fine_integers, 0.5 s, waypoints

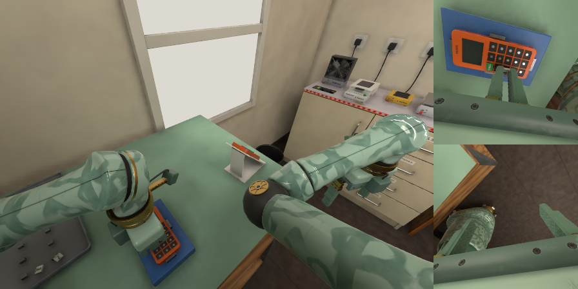R 402 -424 47, 0 0 -100, 2 -100 0, 110. L 391 85 59, 0 0 -100, -88 -48 0, 10. Base. Camera 204 -18 461, 75 -17 -63, -21 -98 0
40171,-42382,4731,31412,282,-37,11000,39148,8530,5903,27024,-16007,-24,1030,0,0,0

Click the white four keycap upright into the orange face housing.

40159,-42369,4745,31411,282,-27,11000,39173,8560,5122,26798,-16376,-35,30,-11,13,-1
